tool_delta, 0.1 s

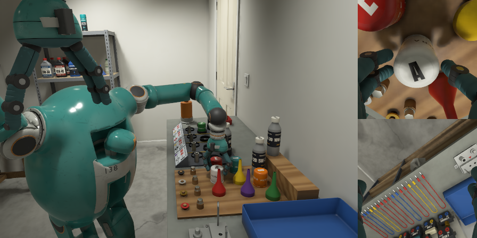R -180 80 359, 0 100 0, 50 0 86, 126, tips 0 -75 146, 12 74 147, -12 74 147. L 141 505 907, 0 100 1, 75 0 -66, 59, tips 0 39 146, 12 -38 147, -12 -38 147. Base. Camera 572, -1 29 96, 100 4 0

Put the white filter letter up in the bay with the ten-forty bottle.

L500500501500500500498t500498500i500502500m500502500 B500500500
